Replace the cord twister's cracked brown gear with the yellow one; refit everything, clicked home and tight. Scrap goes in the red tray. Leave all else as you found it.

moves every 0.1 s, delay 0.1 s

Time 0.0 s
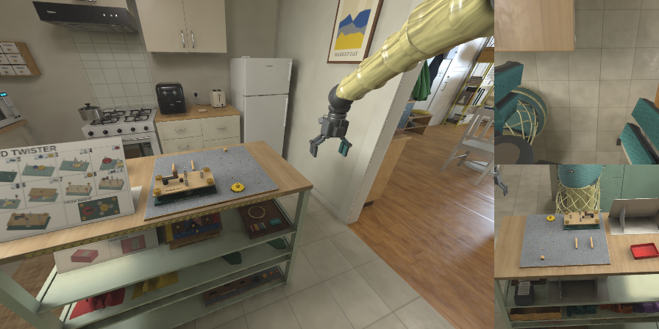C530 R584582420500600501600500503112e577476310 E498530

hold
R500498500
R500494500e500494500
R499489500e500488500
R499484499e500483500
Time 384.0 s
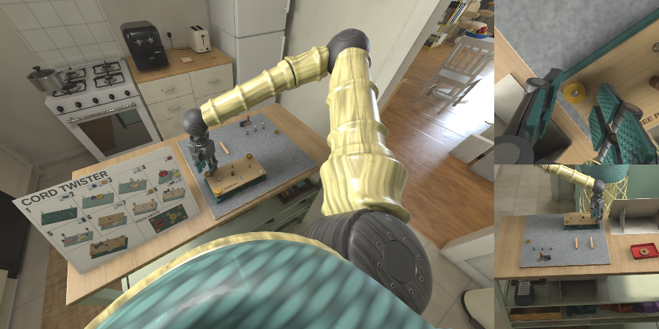C550 R459643373499600500594501466042e572546393 E464550

R535498536500470500500e543509488
R537502538500468500500e542512487
R538503538500468499500e541511486
R537504537501468499500e537511486
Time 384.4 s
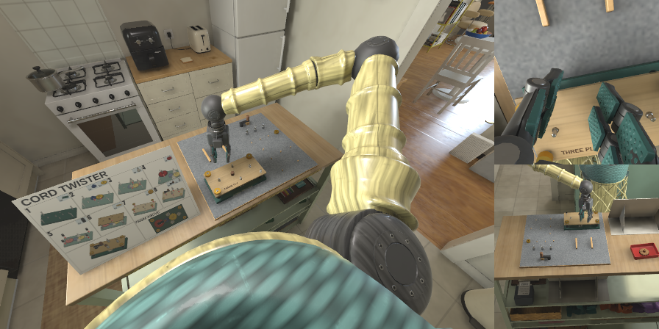C550 R474641388498600500600502509042e590550387 E464550

R537504538501468500500e535513485
R537504538500468500500e530513486
R537505538500468499500e527513487
R537506538501468499500
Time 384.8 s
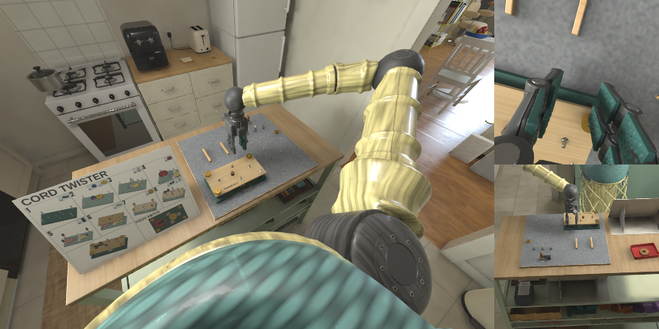C550 R490643405498600499584502554042e606555380 E464550

R537508537501468500500
R537508537501468500500
R537508537501468500500
R537508538501468499500
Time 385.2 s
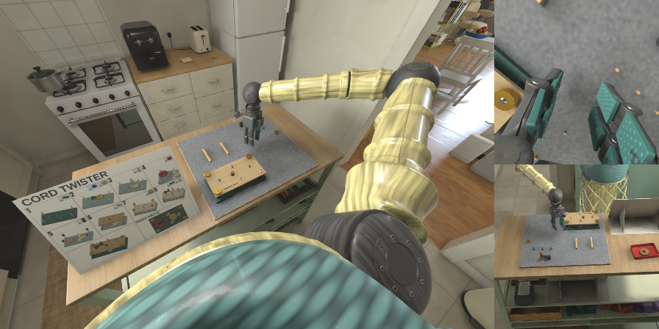C550 R507646421498600499549501587042e615560375 E464550

R536508538501468499500e511510493
R536509537501468500500
R536509537501468500500
R536508537501468500500
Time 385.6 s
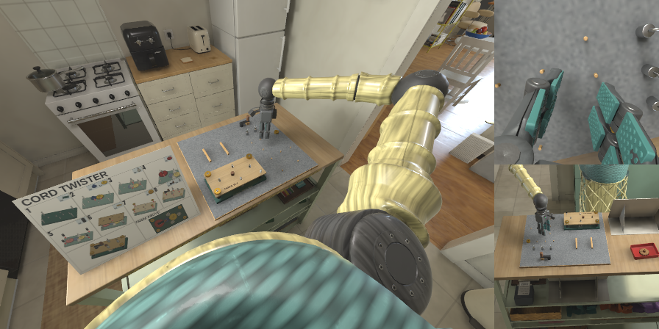C550 R524650438499600500502500600042e621564371 E464550

R534508535501470500500
R528507529501475499500
R520504521501482499500
R509501510501490500500
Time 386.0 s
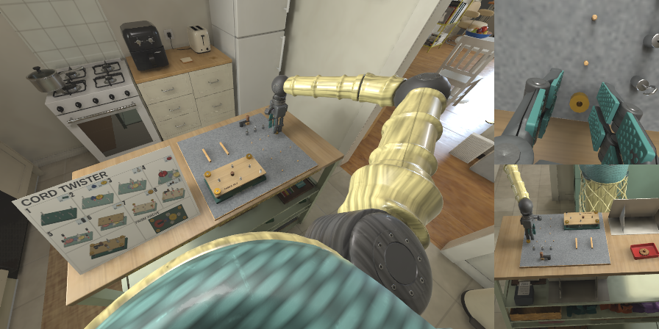C550 R539654453499600500459500591042e622565370 E464550

R502499502
hold
hold
hold
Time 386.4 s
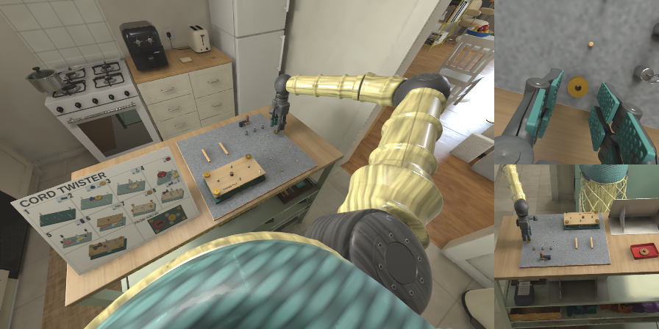C550 R541655455499600500451499587042e620565369 E464550

hold
R497499498
R496499497
hold
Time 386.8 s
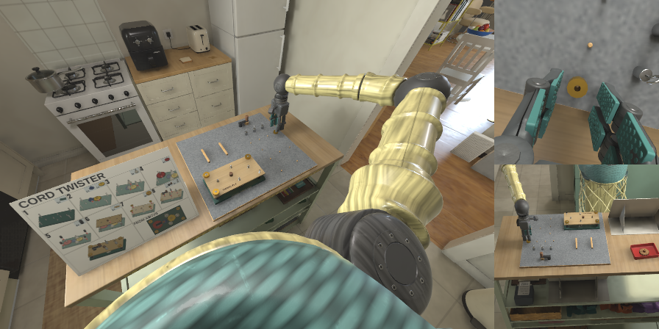C550 R540655454499600500451499587042e620565368 E464550

hold
hold
hold
R500510500
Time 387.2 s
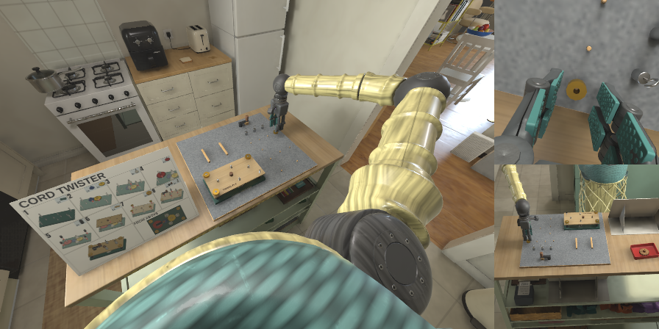C550 R540654454499600501451499587042e620565369 E464550

R500520501
R501521501e496508504
R501516501
R502509500
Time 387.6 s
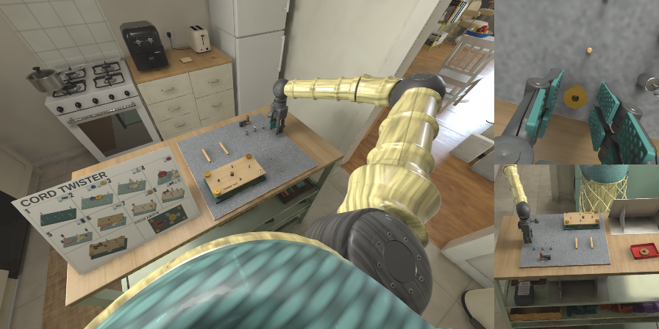C550 R541661455499600500451499587042e620566371 E464550

hold
hold
R500500500500500500460
R499500499500500500460
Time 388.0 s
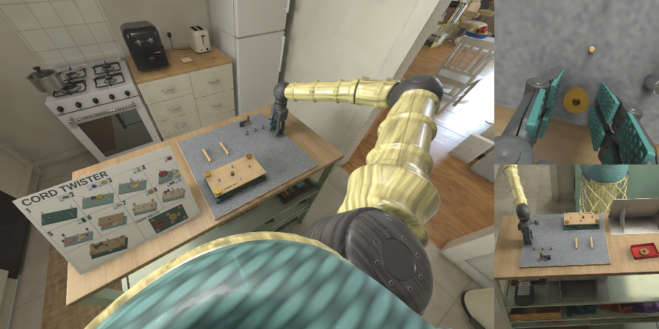C550 R542663456499600500451499587042e620567372 E464550

R498499499500500500463
hold
hold
hold
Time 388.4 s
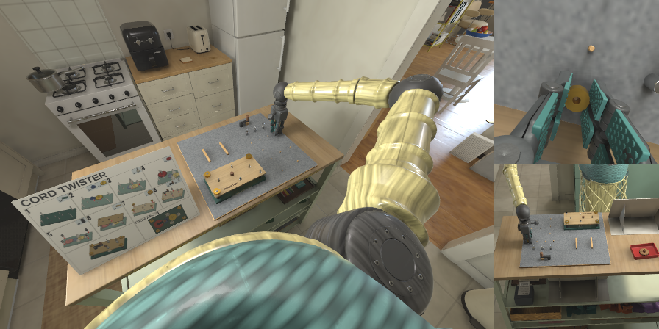C550 R541663455499600500451499587023e619567371 E464550

hold
hold
R501499499
hold
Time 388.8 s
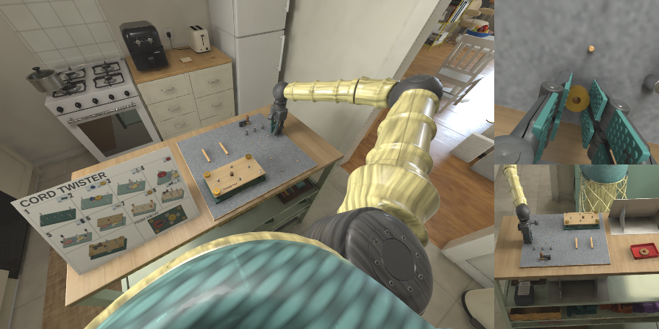C550 R540663455499600500451499587023e619567371 E464550

hold
hold
R499488499
R498478496500497499500
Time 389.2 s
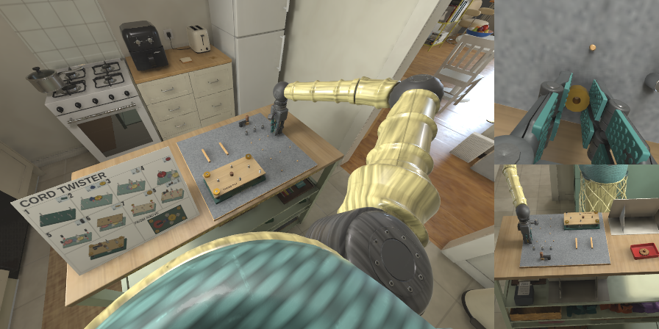C550 R541663455499600500451499587023e619567371 E464550

R494475483500488499500
R489478469500478500500
R485483458500470500500
R483488450500465500500
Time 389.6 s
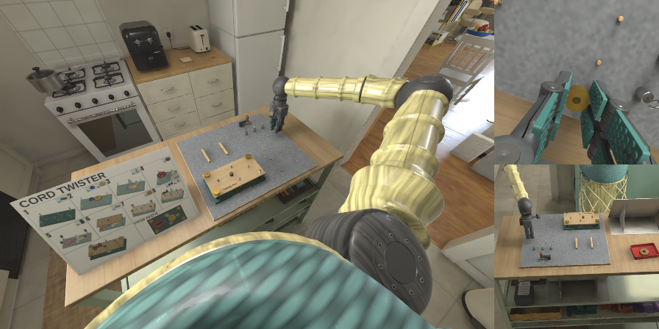C550 R538654448499600501436499577023e623566367 E464550

R481491448499463500500
R481491448499462500500
R482492448499462500500
R483492447499463500500
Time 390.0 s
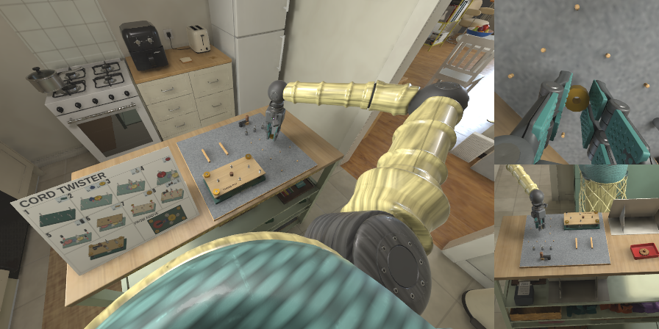C550 R531649426499600502405499532023e630568361 E464550

R483492448499463500500
R483492449498462500500
R484493450498462500500
R484494450499462500500
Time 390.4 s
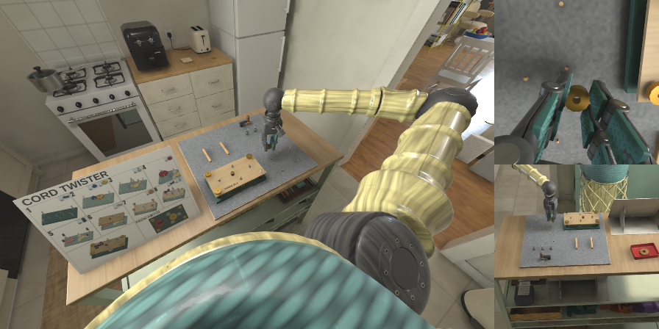C549 R524645405500600502403500476023e635570359 E464550

R483493448499462500500
R483492449499464500500
R485494457499470500500
R489496469499478500500e495499505
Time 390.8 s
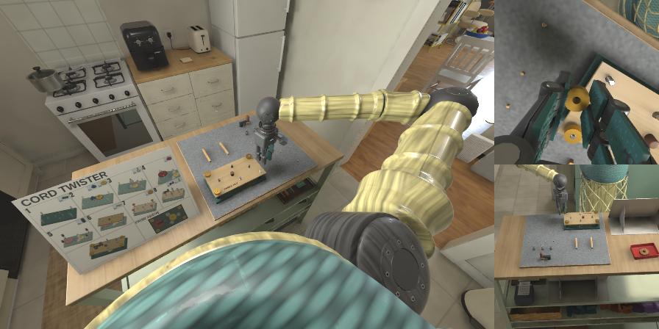C550 R517642383499600502431501427023e634569359 E464550

R494498484498488500500e495501504
R499500495499496500500
hold
R499500499
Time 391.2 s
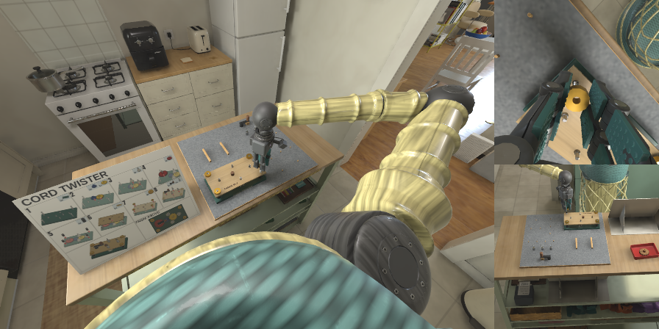C550 R514641375499600501448500414023e633569360 E464550

hold
hold
R500501500
R500501501
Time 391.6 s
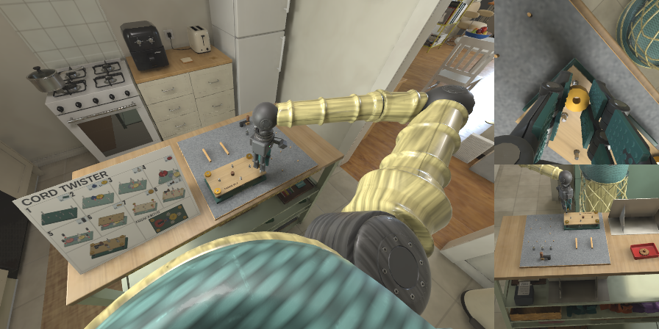C550 R514641375499600501448500415023e633569360 E464550

hold
hold
hold
R501508499
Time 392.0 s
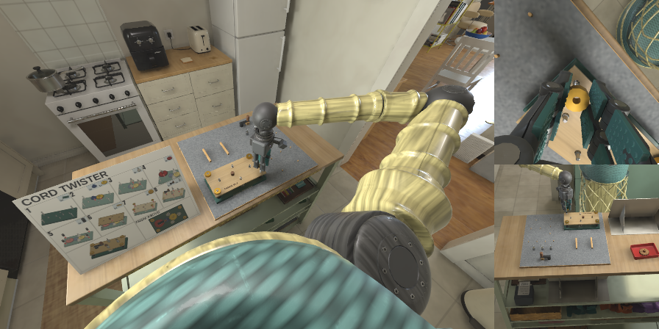C550 R514641375499600501448500415023e633569360 E464550

R501516499
R500516500
R499511500
R500510500
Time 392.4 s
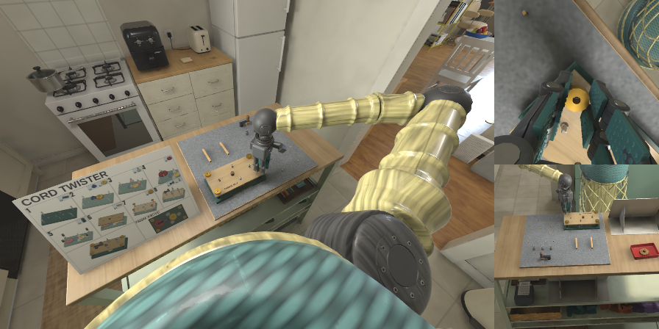C550 R514647375499600501448500415023e633569361 E464550

R500509499
R500505499
hold
hold
R500503500499521500500
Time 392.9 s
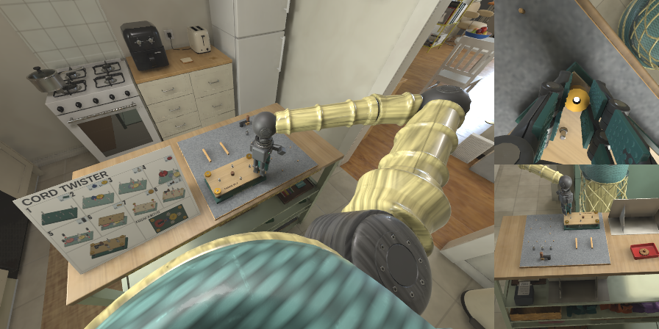C550 R514649375499600501448500414023e632570361 E464550

R500503500499542500500
R500503500500550500500
R500503500500550500500
R500503500500550500500
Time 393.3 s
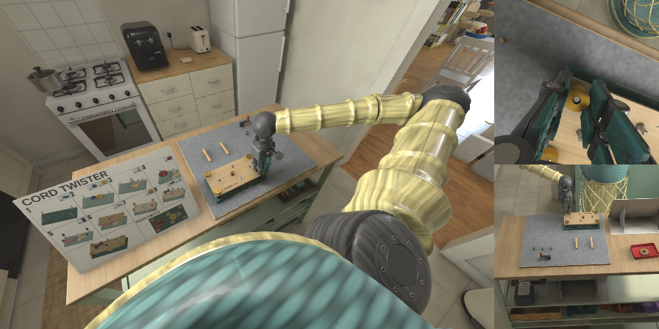C549 R514649375499600501414500450023e632569361 E464550

R500503500500551500500
R500503500500550500500
R500503500500550500500
R500503500500550500500
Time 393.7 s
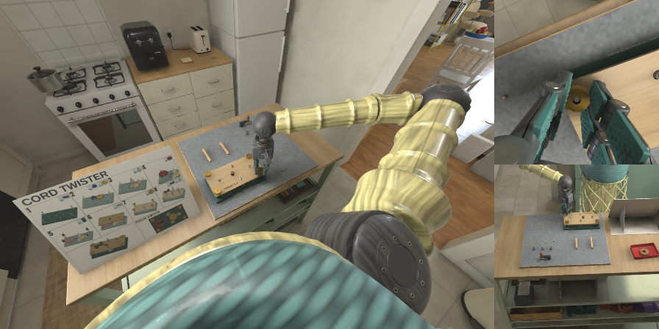C549 R514649375499600501403499523023e632569362 E464550

R500503500500551500500e501503500
R500503500500551500500
R500503500500550500500
R500503500500550500500
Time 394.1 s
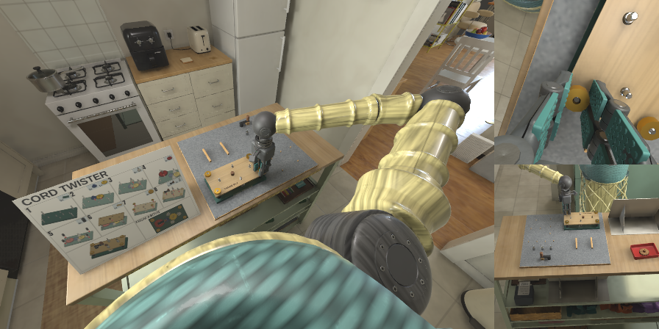C550 R514649375499600500445499584023e632570361 E464550

R500503500500550500500
R500503500500551500500
R500503500500550500500
R500503500500550500500
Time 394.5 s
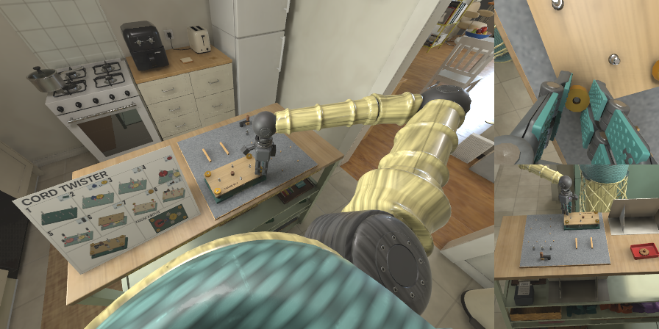C549 R514649375499600500518500598023e632569361 E464550

R500503500500550500500
R500503500500551500500e501503500
R500503500500551500500
R500503500500551500500
